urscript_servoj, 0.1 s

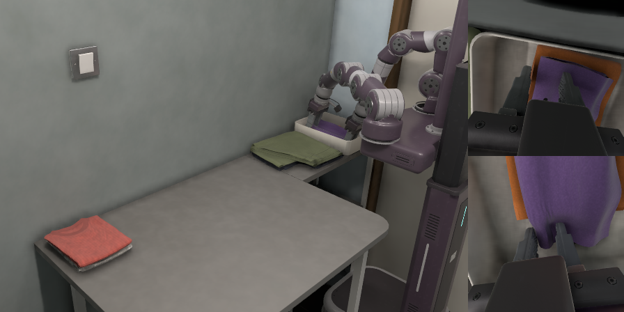R joints -6 -6 95 76 -112 2 118, 374 -163 806, 29 0 -96, 1 -100 1, 28. L joints -38 86 -8 42 -12 47 44, 573 -167 834, 27 -2 -96, -2 -100 2, 40. Torso joints 722. Base. Camera -638 1609 1667, 63 -65 -43, -71 -70 2
servoj([-0.1111, -0.1020, 1.6502, 1.3193, -1.9629, 0.0384, 2.0585]) # right
rq_move(179) # right
servoj([-0.6588, 1.5018, -0.1449, 0.7388, -0.2016, 0.8282, 0.7660]) # left
rq_move(145) # left
set_torso([0.722])
set_base([0.000, 0.000, 0.0000])

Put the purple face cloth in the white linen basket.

servoj([-0.0997, -0.1059, 1.6588, 1.3131, -1.9677, 0.0339, 2.0524]) # right
rq_move(188) # right
